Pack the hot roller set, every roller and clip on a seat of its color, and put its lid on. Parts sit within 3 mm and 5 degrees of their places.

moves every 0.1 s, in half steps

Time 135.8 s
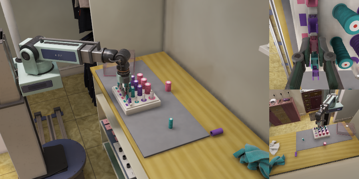C535 R482729571500600500593500538012e458673579

hold
hold
R500496500
R500482500
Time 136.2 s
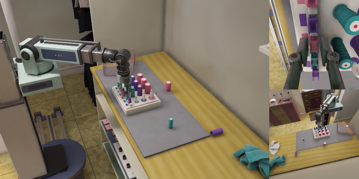C535 R482729571500600500593500538021e459673579

R500462500
R500436500
R500416500
R500416500
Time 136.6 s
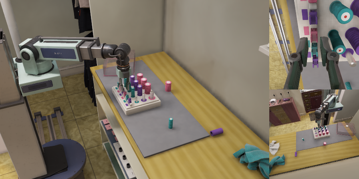C535 R482719571500600500593500538020e459666579

R500428500
R500454500
hold
hold
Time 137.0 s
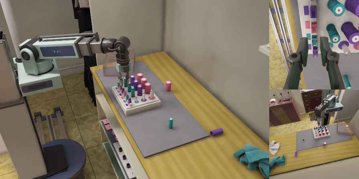C535 R482711571500600500593500538021e459658578

hold
hold
B500497500
B500489500
B500478500
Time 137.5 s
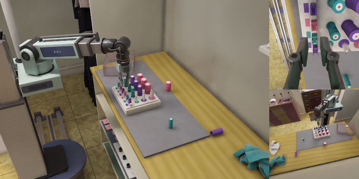C535 R483711569500600500593500538021e460658577

B500467500
B500457500
B501448500
B501441500
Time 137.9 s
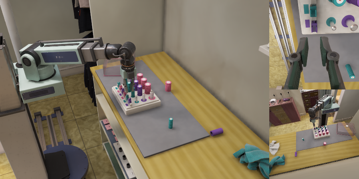C535 R491711551500600500593500538020e466658561

B500436500
B500433500
B500431500
B500432500
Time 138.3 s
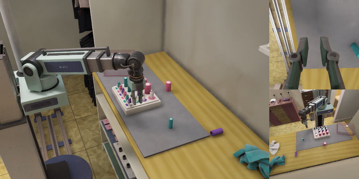C535 R501711524500600500593500538020e476658535

B501435501
B501440501
B500447500
B500455500
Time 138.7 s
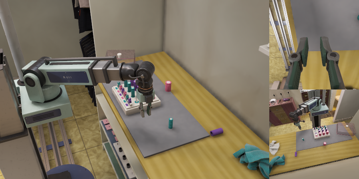C535 R510711502500600500593500538020e486658512

B500465500
B500475500
B500487500
hold
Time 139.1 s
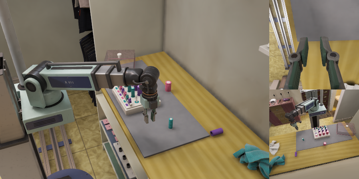C535 R514711493499600500593500538020e491658501

hold
hold
hold
hold
hold
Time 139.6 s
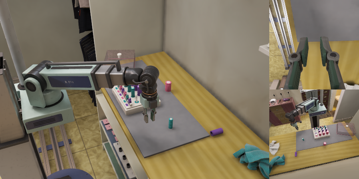C535 R514711494500600500593500538020e490658501

R516504503500508500500
R532508503500516500500
R558514509500528500500
R576518510500538500500
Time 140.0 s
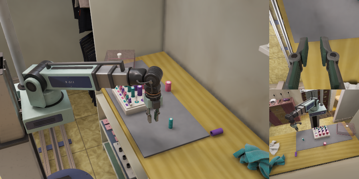C535 R519712495500600500596500529020e494659502

R588522512500546500500
R594522512500548500500
R594524512500550500500
R596524512500550500524
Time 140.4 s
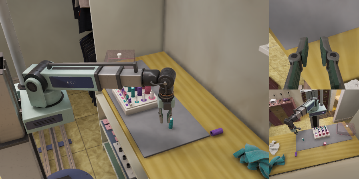C535 R534716497499600500600501502020e508662503

R596524512500550498500
R595522514500548498500
R596522512500548498500
R596524512500548500500
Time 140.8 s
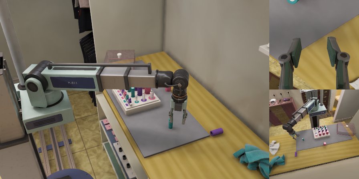C535 R549720499500600500597500475045e523665504

R596524512500548500500
R595524514500550500500
R594522512500550500500
R596524512500550500500
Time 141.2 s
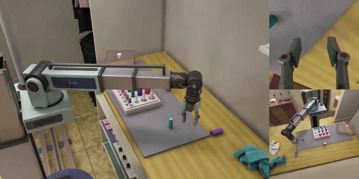C535 R564724502499600500587501450044e538668506

R596524512500548500500
R595524514500548498500
R596522512500548498500
R594522512500550498500
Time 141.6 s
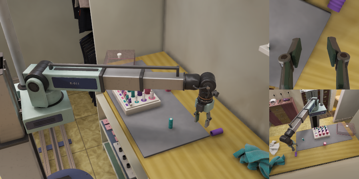C535 R579727504500600500570500429044e553671508

R596524512500550500500
R595524514500550500500
R595524514500548500500
R590526512500546500500
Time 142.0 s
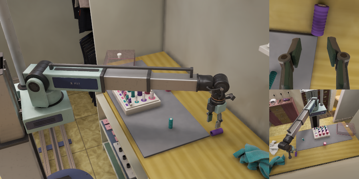C535 R595731506500600500548500412044e568674509

R570532509500536500500
R546536506500524500500
R524530503
hold
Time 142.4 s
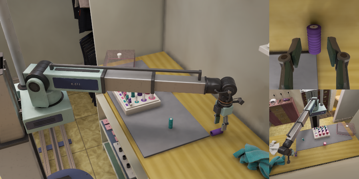C535 R602736508499600500536501407045e578679511

hold
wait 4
R498500502
hold
hold
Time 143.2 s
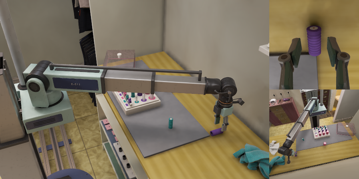C535 R602737508500600500536500407044e578679511

R500500502
hold
hold
R500512500
R500524500
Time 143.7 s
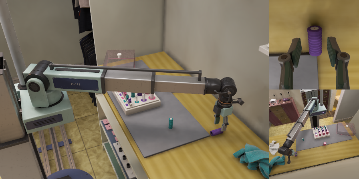C535 R602737508500600500536500407044e578680511

R500536498498502500500
R500542498
R500542500
R500538500500500498474
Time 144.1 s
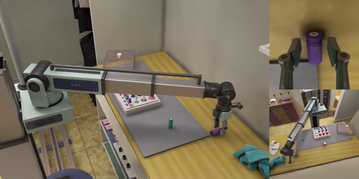C535 R602744508500600500535500406044e578685511

R500526500
hold
hold
hold
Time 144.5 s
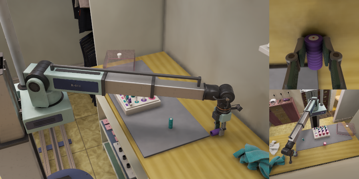C535 R602746508500600500535500406027e577688511

hold
R500498500
R500484500
R498464502
R483438511504492492500
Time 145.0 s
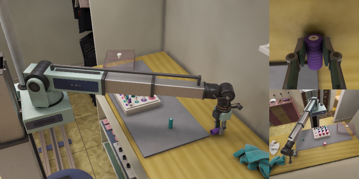C535 R602743508501600500535500406027e577686511

R463422524507484484500
R434428541513472471500
R409444556520462459500
R393458567526454451500
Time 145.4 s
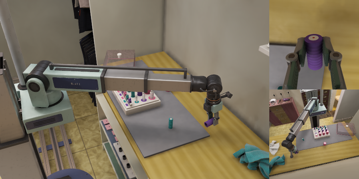C535 R592732514516598509549500413027e562677512

R385464573532452449500
R382464575536450452500
R382466575538450456500
R382466575542450458500
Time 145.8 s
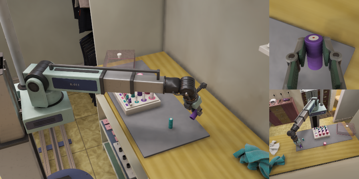C535 R573727526534587535571500430027e532677511

R380466577546450460500
R380464575548450464500
R378462576550450466500
R378462574553450470500
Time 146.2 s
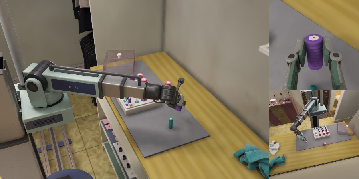C535 R553721538536567565588500452027e511681507

R378464574555448475500
R378462574557448479500
R376464574557448483500
R376462574559448487500
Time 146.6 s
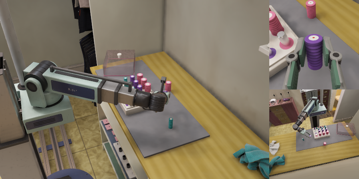C535 R533716549520539590598500478027e499689505

R377464570558448491500
R383466567558452495500
R393470559552456496500
R416486546540464500500
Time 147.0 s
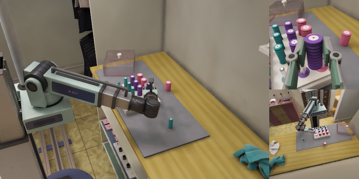C535 R515710559497509600600500503027e493699508

R442502531528474501500
R469508517
hold
hold
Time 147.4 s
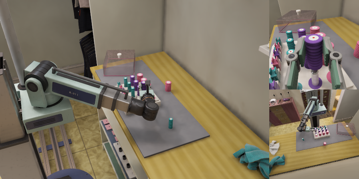C535 R509711562489500599599500511027e492704511

hold
R500502500
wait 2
R500512500
R500524498
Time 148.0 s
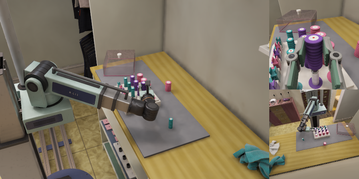C535 R509712562489500599599500511027e492705511

R500536498
R500538498
R500538500
R500538500
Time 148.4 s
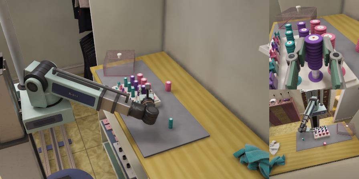C535 R509718562489500599599500511027e492709511

R502540502
R500538502
R500538502
R500536502
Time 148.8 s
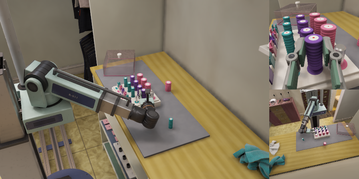C535 R509724562489500599599500511027e492715511

R500526502
hold
hold
hold
R500504502500498500510
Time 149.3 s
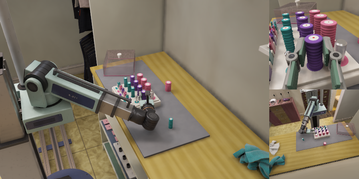C535 R509726562489500599599500511027e493717511

R500504502500498500509
hold
R500500500500500500500
R500490500
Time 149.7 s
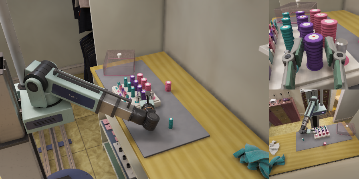C535 R509726562488500599599500512036e493718511

R500474500
R500448500
R500418500
R510410510488496499500
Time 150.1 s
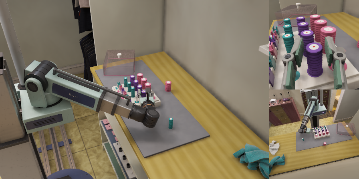C535 R509720562488500599599500512036e493712511

R525420529470490497500
R544450550448482492500
R561482565433478487500
R569506571423474482516
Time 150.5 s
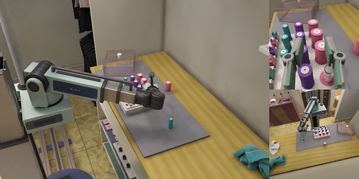C535 R514710568481523595598500520036e501693518

R573518575417472480500
R575520576417472476500
R575520576417472472500
R575518574419472468500
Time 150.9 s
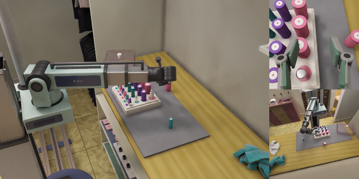C535 R526713581473565571594500535052e516676540

R577518574419472466500
R577518574422472462500
R579516574422472458500
R573522569428474459500
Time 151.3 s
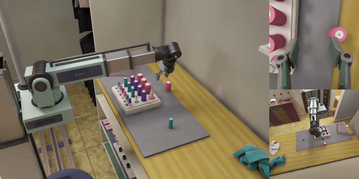C535 R538716593481593532587500550052e524665569

R567530563436476459500
R552542548451482468500
R533548530469488479500
R515542513
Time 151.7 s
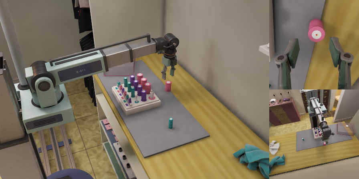C535 R547722602498600502580500559052e525667591

R504528504
hold
R500504500
hold
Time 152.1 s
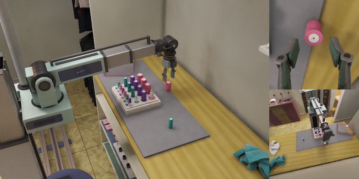C535 R547725602500600500580500560052e524670593

hold
R500512498
R500526498
R500538498
R500544500
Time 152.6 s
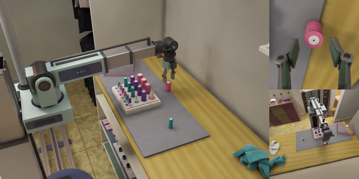C535 R547728602500600500580500560052e524672593

R500544500
R500538500
R500526500
hold
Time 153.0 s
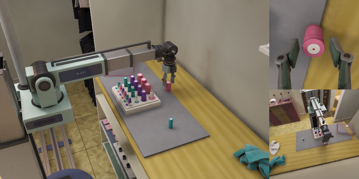C535 R547735602500600500580500560052e524678593

hold
R500502500500500500476
hold
R500500500
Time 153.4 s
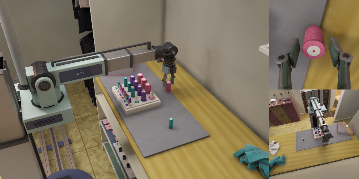C535 R547735602500600500580500560043e524678593

hold
hold
hold
R498498498500500500492
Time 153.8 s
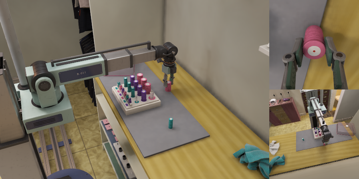C535 R547735602500600500580500560035e524678593

R492490492500496500500
R483478479500492500500
R470460461500484500500
R456444446500476500500
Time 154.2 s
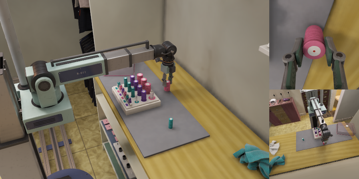C535 R545733600500600500578500563035e522676590

R445430431500470500500
R437420425500466500500
R434416419500464500500
R432414417500464500500
